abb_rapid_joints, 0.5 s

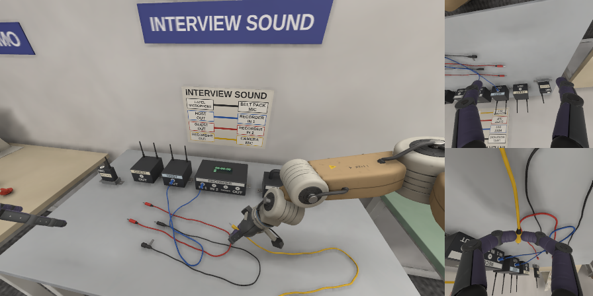R joints 91 24 -106 110 -52 -23 35, 423 -80 50, 34 33 -88, -69 72 0, 5, tips 0 -11 129, 0 10 130. L joints 96 80 -74 116 -80 2 17, 410 422 198, 47 -17 -87, 35 94 0, 126, tips 0 75 146, 0 -74 147. Torso joints 518. Base. Head -5 32. Camera 109 -6 559, 84 -7 -53, -9 -100 0
T_ROB_R: MoveAbsJ [91.4,24.3,-105.8,109.7,-51.9,-22.7,35.1], vmax, fine, tool0;
T_ROB_R: g_MoveTo 5.0;
T_ROB_R: Set_thumb [0.0,-11.3,129.5];
T_ROB_R: Set_index [0.0,10.3,130.2];
T_ROB_L: MoveAbsJ [96.1,80.4,-73.6,116.2,-80.0,1.8,17.0], vmax, fine, tool0;
T_ROB_L: g_MoveTo 126.1;
T_ROB_L: Set_thumb [0.0,74.6,146.0];
T_ROB_L: Set_index [0.0,-74.1,146.5];
Set_torso [518.2];
Set_base [0.0,0.0,0.0];
Set_head [-5.0,32.0];

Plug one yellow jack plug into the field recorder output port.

T_ROB_R: MoveAbsJ [91.2,12.4,-102.8,95.8,-66.5,-27.3,67.0], vmax, fine, tool0;
T_ROB_R: g_MoveTo 0.0;
T_ROB_R: Set_thumb [0.0,2.7,120.5];
T_ROB_R: Set_index [0.0,-12.6,114.2];
T_ROB_L: MoveAbsJ [96.2,80.4,-73.6,116.2,-80.1,1.9,17.1], vmax, fine, tool0;
Set_base [0.0,-0.1,0.0];
